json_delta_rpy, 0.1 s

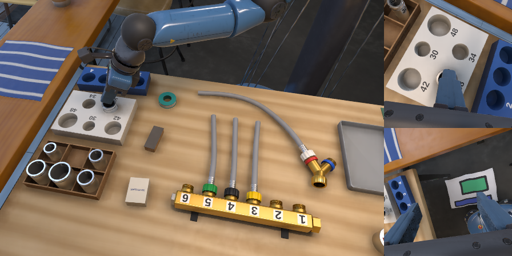R 597 62 221, 28 15 -95, -24 -95 -22, 94. L 635 438 70, 50 6 -87, 11 -99 0, 0. Camera 415 912 610, -1 -58 -82, -100 -1 1

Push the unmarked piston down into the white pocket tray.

{"right": {"position": {"x": 0.0, "y": 0.1, "z": 0.0}}, "left": {"position": {"x": 0.6, "y": 0.2, "z": 0.0}, "grip": 0.43}}
